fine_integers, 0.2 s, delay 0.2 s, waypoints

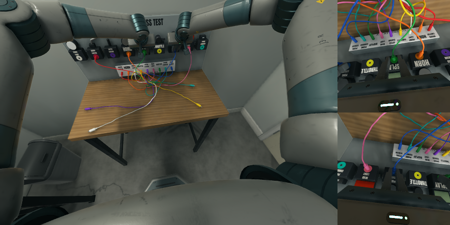R 869 -182 210, 71 1 -70, -1 100 0, 12. L 865 14 210, 71 1 -71, -1 100 0, 28. Base. Camera 131 -14 556, 58 -10 -81, -17 -99 0
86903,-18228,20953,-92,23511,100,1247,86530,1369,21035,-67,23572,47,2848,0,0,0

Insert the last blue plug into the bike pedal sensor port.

86735,-18235,20932,-67,23604,-6,0,86535,1387,21083,-135,23562,86,48,66,-3,0
